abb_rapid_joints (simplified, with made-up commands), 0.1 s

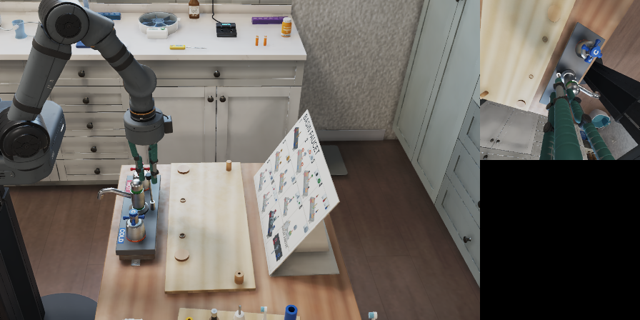R joints 60 -82 21 128 -7 35 34, 406 -22 176, 1 2 -100, -37 -93 -3, 27. Torso joints 870. Base. Camera 532 -1168 1093, 9 79 -60, 100 -8 4
MoveAbsJ [60.1,-82.4,20.8,128.2,-7.1,34.6,33.7], v10, fine, tool0;
g_MoveTo 27.2;
Set_torso [869.8];
Set_base [0.0,0.0,0.0];

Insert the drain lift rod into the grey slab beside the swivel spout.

MoveAbsJ [59.9,-82.2,20.0,128.0,-7.5,35.7,33.6], v40, fine, tool0;
Set_base [-0.1,0.0,0.0];
